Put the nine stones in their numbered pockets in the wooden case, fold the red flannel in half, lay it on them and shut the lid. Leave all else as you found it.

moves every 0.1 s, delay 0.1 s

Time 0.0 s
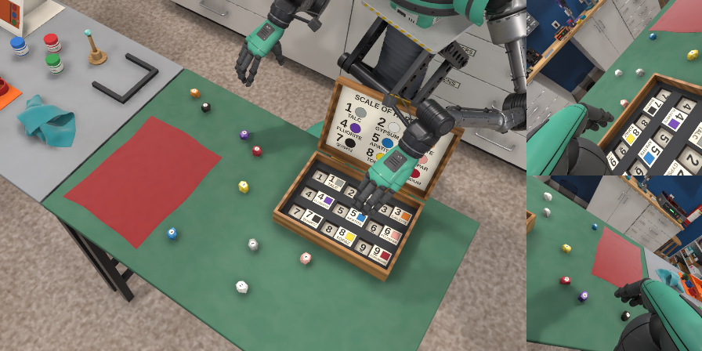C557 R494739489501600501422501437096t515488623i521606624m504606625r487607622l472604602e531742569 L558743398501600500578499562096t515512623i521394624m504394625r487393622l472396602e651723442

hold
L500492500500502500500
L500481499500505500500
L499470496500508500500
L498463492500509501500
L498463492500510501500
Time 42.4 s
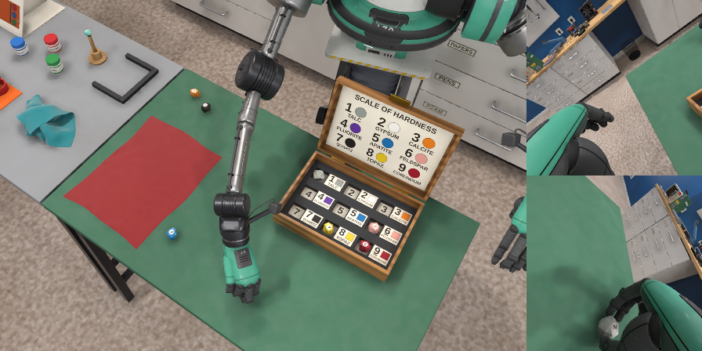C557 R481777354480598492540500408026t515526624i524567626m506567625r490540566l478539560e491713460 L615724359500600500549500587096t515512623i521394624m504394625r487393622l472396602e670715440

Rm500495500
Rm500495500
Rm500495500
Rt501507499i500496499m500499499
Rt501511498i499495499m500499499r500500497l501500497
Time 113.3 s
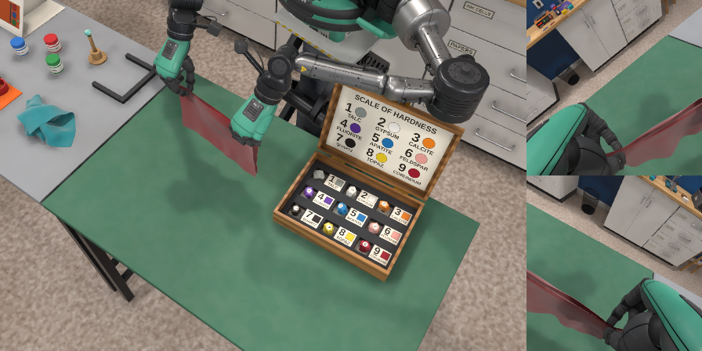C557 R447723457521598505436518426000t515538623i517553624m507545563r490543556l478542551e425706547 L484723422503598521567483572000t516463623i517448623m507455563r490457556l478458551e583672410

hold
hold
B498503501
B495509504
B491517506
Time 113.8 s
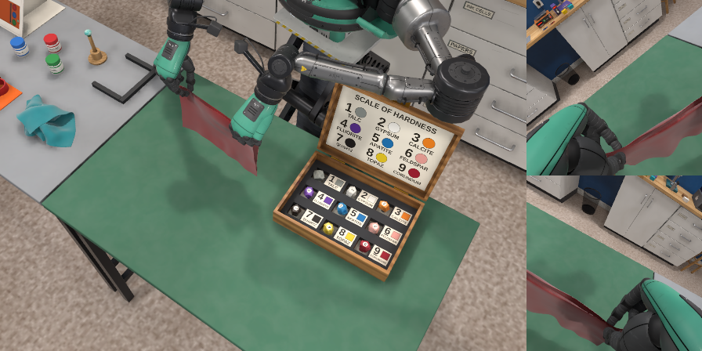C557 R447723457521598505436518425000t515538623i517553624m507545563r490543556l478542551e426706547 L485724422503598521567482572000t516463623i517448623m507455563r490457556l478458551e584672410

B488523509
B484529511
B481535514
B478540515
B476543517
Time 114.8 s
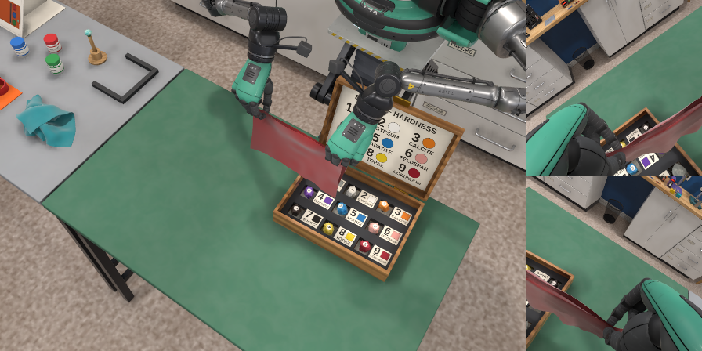C557 R497723438520598507444518419000t515538623i517553624m507545563r490543556l478542551e463706527 L537723407501598521559483579000t516463623i517448623m507455563r490457556l478458551e634672405

B476543517
B478539515
B482534513
B484529511
L498500500 B487523509
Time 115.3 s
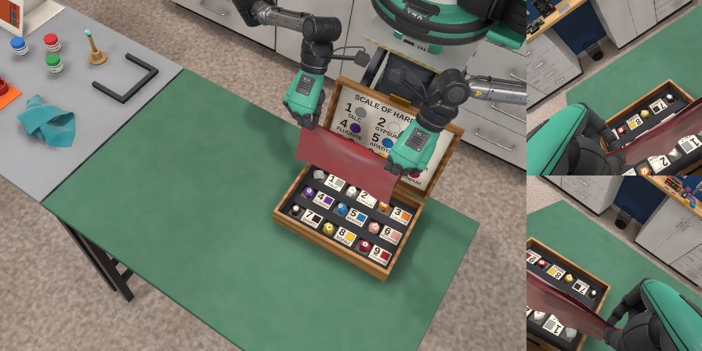C557 R524723431519598508448518416000t515538623i517553624m507545563r490543556l478542551e487706517 L566723402499598521555483582000t516463623i517448623m507455563r490457556l478458551e664672405

B491516507
B496509504
hold
hold
hold
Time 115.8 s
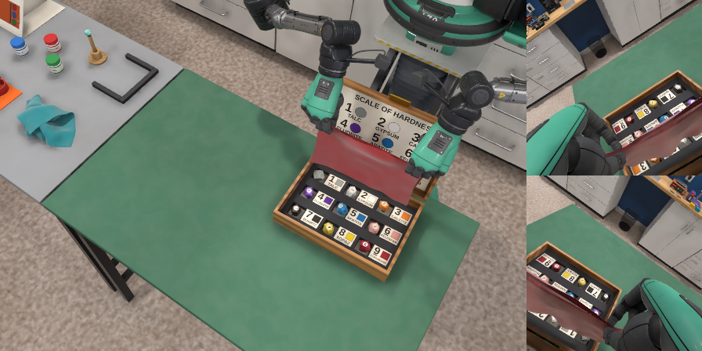C557 R532723429519598509449518416000t515538623i517553624m507545563r490543556l478542551e495706513 L575723400499598521554483583000t516463623i517448623m507455563r490457556l478458551e674672405

hold
hold
hold
hold
hold
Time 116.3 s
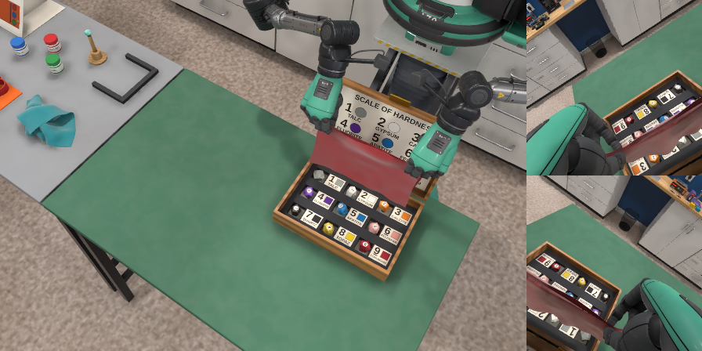C557 R531723429520598509449518416000t515538623i517553624m507545563r490543556l478542551e495706513 L574723400499598521554483583000t516463623i517448623m507455563r490457556l478458551e674672405

hold
hold
hold
hold
hold
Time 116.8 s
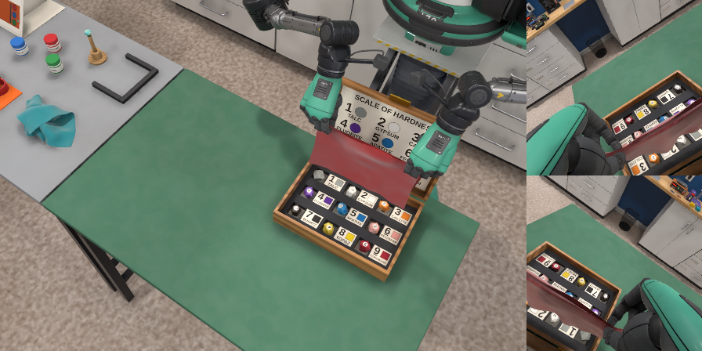C557 R531723429520598509449518416000t515538623i517553624m507545563r490543556l478542551e495706513 L574723400499598521554483583000t516463623i517448623m507455563r490457556l478458551e674672405

hold
hold
hold
hold
hold
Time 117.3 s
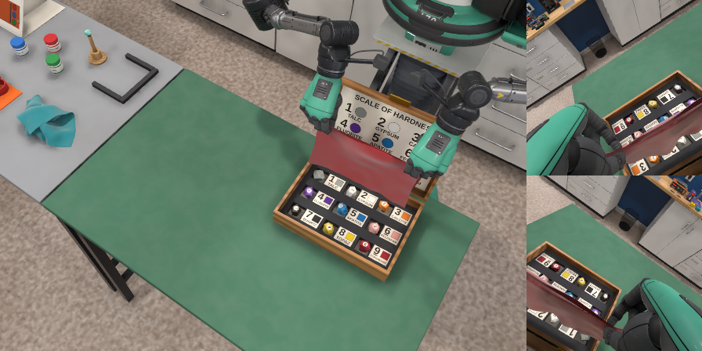C557 R531723429520598509449518416000t515538623i517553624m507545563r490543556l478542551e495706513 L574723400499598521554483583000t516463623i517448623m507455563r490457556l478458551e674672405

hold
hold
hold
hold
hold
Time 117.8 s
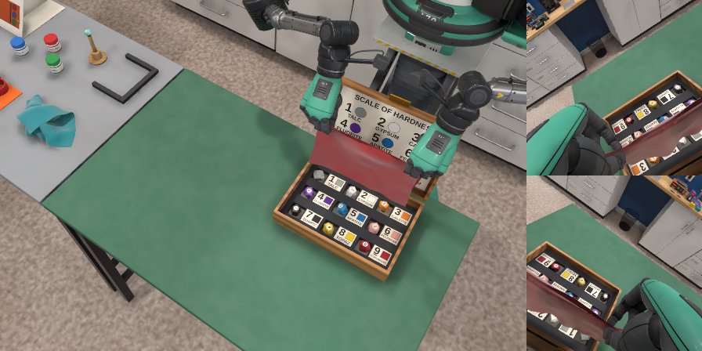C557 R531723429520598509449518416000t515538623i517553624m507545563r490543556l478542551e495706513 L574723400499598521554483583000t516463623i517448623m507455563r490457556l478458551e674672405

hold
hold
hold
hold
hold
hold
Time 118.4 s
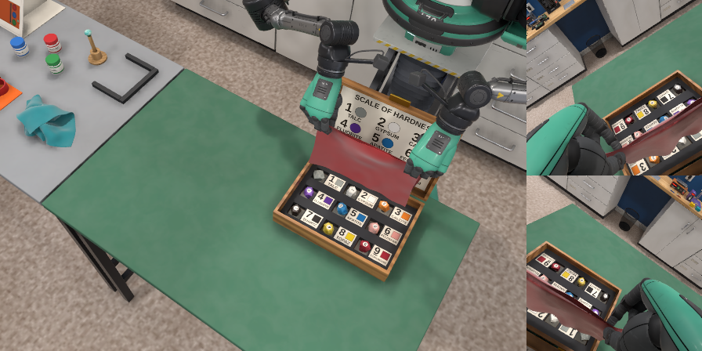C557 R531723429520598509449518416000t515538623i517553624m507545563r490543556l478542551e495706513 L574723400499598521554483583000t516463623i517448623m507455563r490457556l478458551e674672405

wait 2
R504501506 L504501506
R508504511 L508504511
R512508517 L513508517
R513513518 L513513517
R508521510 L508521509
R500527498 L499527498501501499500
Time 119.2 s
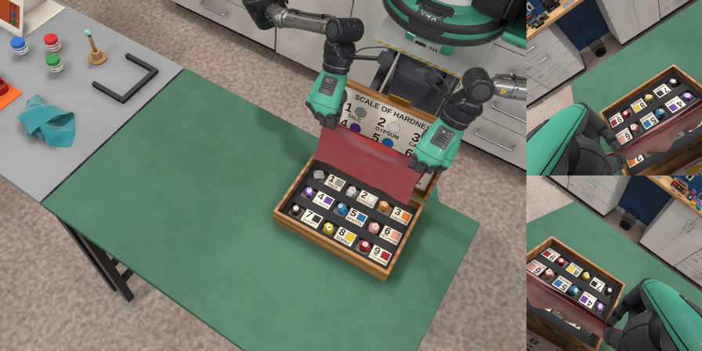C557 R535726434520598508449517416000t515538623i517553624m507545563r490543556l478542551e495708517 L578726406499598521553483583000t516463623i517448623m507455563r490457556l478458551e678673407

R492529486502499499500 L491529486502501499500
R486526479503499498500 L486527480503500499500
R485524477503500498500 L485525477503500498500
R485524477503500498500 L485524478503501498500e480504493
R485524478503499498500 L485523478503501498500
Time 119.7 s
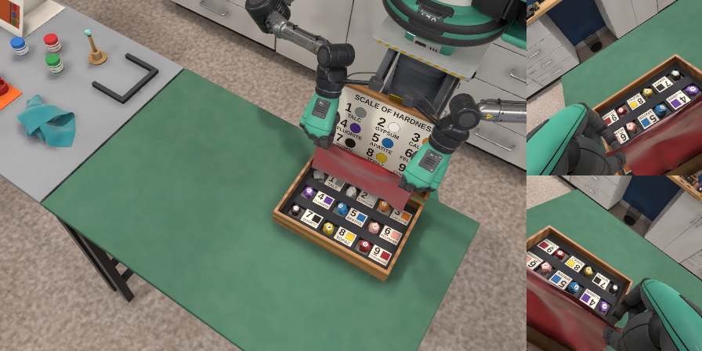C557 R532740428522597512450522416000t515538623i517553624m507545563r490543556l478542551e497712517 L575740400501597525554478582000t516463623i517448623m507455563r490457556l478458551e673678405

R485523478502499498500 L485523477503500499500
R485523477502500498500 L485523477502500499500
R485524477502500499500 L485524478502500499500
R485524477503500499500 L485524478503500498500
R485524478503500498500 L485524478503500498500
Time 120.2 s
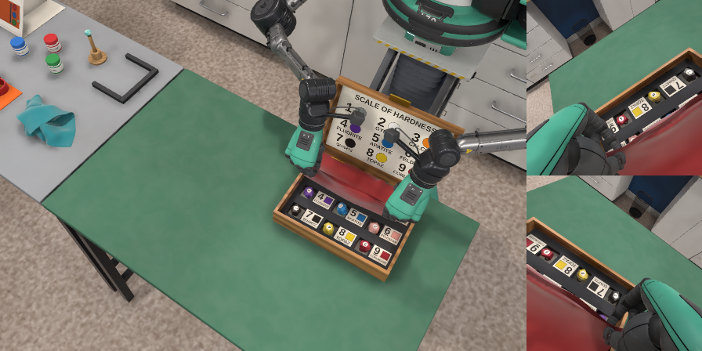C557 R524752417525595518452528417000t515538623i517553624m507545563r490543556l478542551e500714510 L567752389505595530554472580000t516463623i517448623m507455563r490457556l478458551e662681402

R485523477502500498500 L485524478502501499500
R485523478502499499500 L485523478502501499500
R488518480501499499500 L487519481502500499500
R490514484501500499500 L490513484
R492507487 L492508488500500500500e485502501
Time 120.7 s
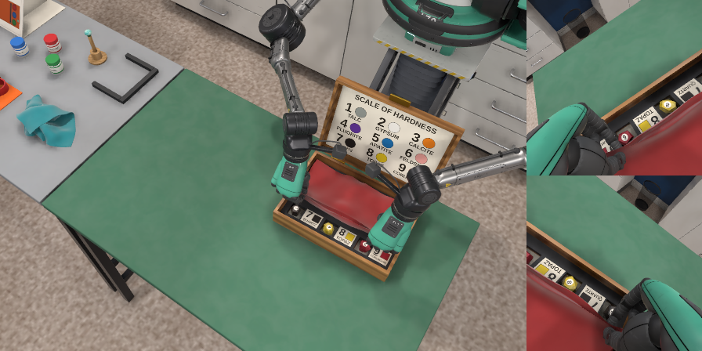C557 R517764407528593523454534418000t515538623i517553624m507545563r490543556l478542551e506714501 L560764378508593535554466577000t516463623i517448623m507455563r490457556l478458551e649687402

R493503490 L494504490
R496501494 L496501494
hold
hold
hold
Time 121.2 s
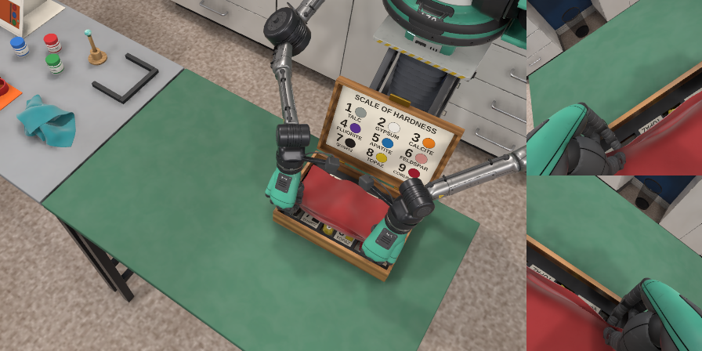C557 R514766402528593523454535418000t515538623i517553624m507545563r490543556l478542551e509712497 L557767374509593535554466577000t516463623i517448623m507455563r490457556l478458551e644688402

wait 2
R500498501 L500498501
R500497501t501506498i501496498m500500502r500499502l501499501 L500497501t500493498i500503499m500500502r500501502l501501501
R499495499t500496501i499507501m500499506r500499504l501499503 L500495500t500504500i499492501m500501507r500501503l501503503
R499493498t500489502i498513502r500499505l501498507 L499493498t499510501i498486502r500502505l500501505
R499489497t500487502i498514502m500499508r500499504l500499505 L498489497t499512502i498486502r500502507l500501504
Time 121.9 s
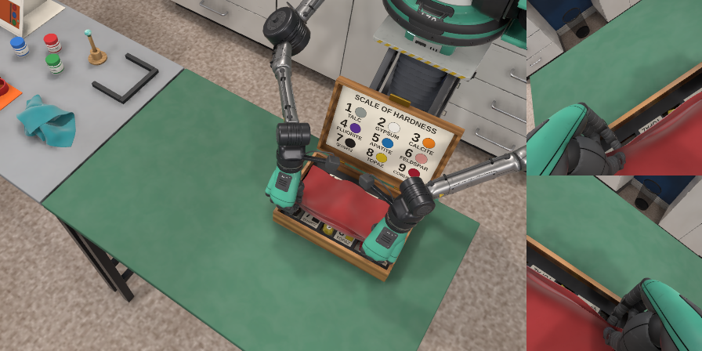C557 R514765402528593523454534418000t515538623i517555624m507545566r490542558l478541552e508712497 L557766374508593535554466577000t516463623i517446623m507456566r490458558l479460553e644688402

R499485498t500492501i499508501 L499485498t500508501i499492501m500500502
R500478499t500497500m500499504r500500502l500500502e494490498 L500479500m500500502r500501503l500500502
R499472501m499500502r500500502 L501472501m500500502r500500502l500500502
R492461504498500502500r500500502 L500459502499501499500m499500502
R483454509495501503500r500500502l500500501 L500450504499502497500m499500502e503476498
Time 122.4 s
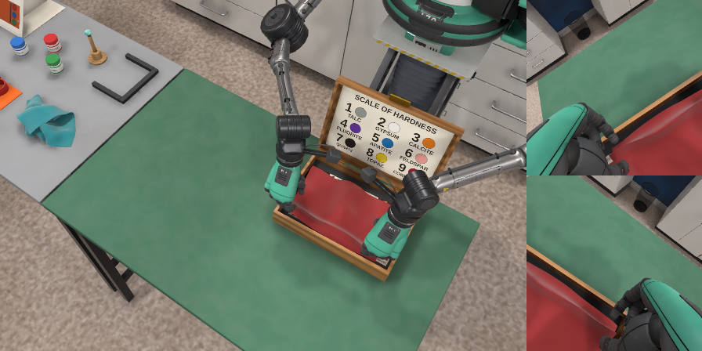C557 R513756401528593523454534418014t515526625i515568626m506543574r490541564l478539558e506709496 L557757373508593535554466577015t515474624i515432625m507456571r490460566l478460558e645685401

R477452518494501504500 L502449516498502496500m500500502l501500501
R475457528494501504500r500499501 L504453529498503495500
R476460532494501503500 L507460539497503495500m500500501
R478464531495501503500 L508464544497503495500
R480471524496500502500 L509468547498503496500e506482501
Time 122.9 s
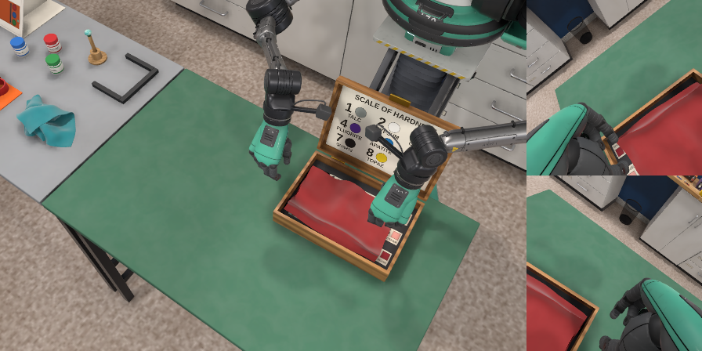C557 R503735411522597513450522416014t515526625i515568626m506544575r490540566l478539559e496704508 L558734383515594531555466577015t515474624i515432625m506456574r490460566l479460559e649674401

R482479517497500502500 L509470548498503496500e504480502
R489488509 L509472549498503495500
L508471549498503495500
L509473550498504495500
L509473550498504495500
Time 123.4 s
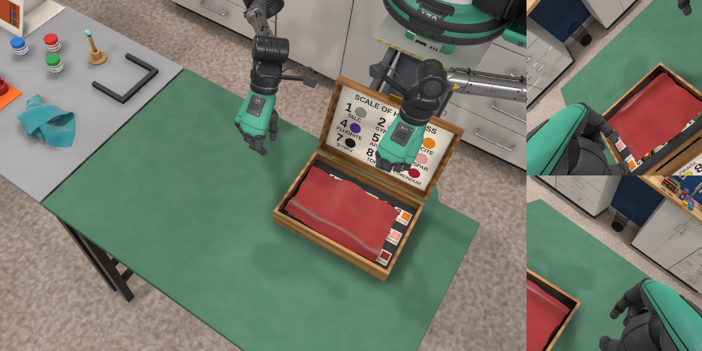C557 R496725419519598508449517415014t515526625i515568626m506544575r490540566l478539559e492701516 L563718407523594525556467576015t515474624i515432625m506456574r490460566l479460559e651665401

L509473550498503495500
L509473550498503495500e485477505
L509473549498503496500
L509476545498503496500
L509484537498502497500
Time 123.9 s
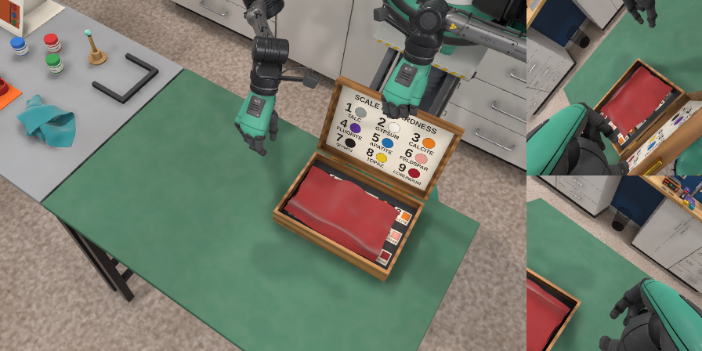C557 R496725418520598508449517415014t515526625i515568626m506544575r490540566l478539559e492701516 L568704431530593518558467575015t515474624i515432625m506456574r490460566l479460559e645655403

L508492528499502497500
L505497516
hold
L500500501
hold
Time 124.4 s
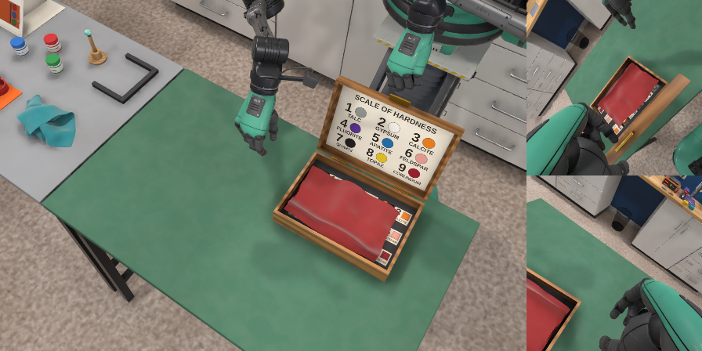C557 R496725418520598508449517415014t515526625i515568626m506544575r490540566l478539559e492701516 L571700443534593515558466574015t515474624i515432625m506456574r490460566l479460559e640651405

hold
Lt500501501i500499501m500500501
Lt500509502i500489502m499499511r500501505l500501501
Lt500522502i502477502m499491532r499499525l501504513
Lt500531499i504470499m498462546r497473549l499492537
Lt500528497i502478497m499441536r497445548l495459546
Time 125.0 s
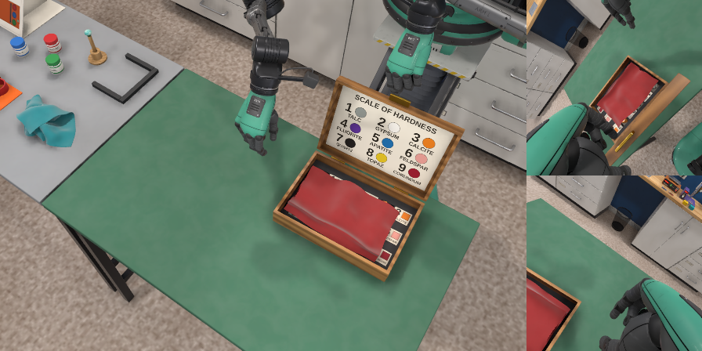C557 R496725418520598508449517415014t515526625i515568626m506544575r490540566l478539559e492701516 L571700443534593516558466574032t515484626i516419628m505456589r490462576l479463563e640651405

Li502486497m499450516r498438525l491437528
Li503494498r500467505l495450505
Lm500492499r500484497l498474493
Lr500493498l500490495
hold
